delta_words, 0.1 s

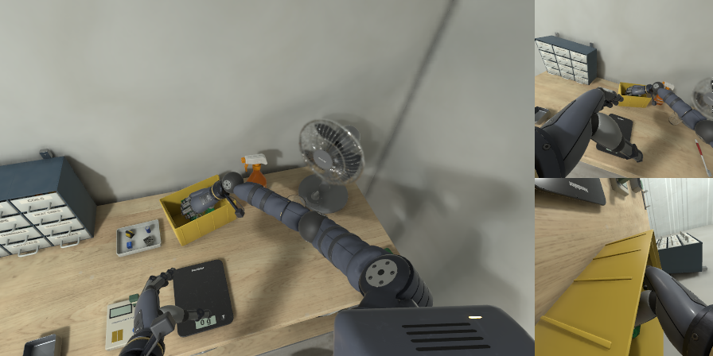R -220 949 668, -28 86 42, -83 0 -55, 96, tips 16 -10 124, 21 102 126, 4 102 126, -13 101 121, -28 98 106. L -139 621 229, 51 67 54, 73 0 -69, 96, tips 15 12 123, 21 -106 124, 3 -106 126, -12 -107 121, -28 -103 103. Camera 1006, 3 75 66, 100 -4 0

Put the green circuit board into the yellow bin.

R right 0 close 14t500501500i500499501m500498500r500499500 L right 0t500500500i500500500m500500500r500500500l500499499
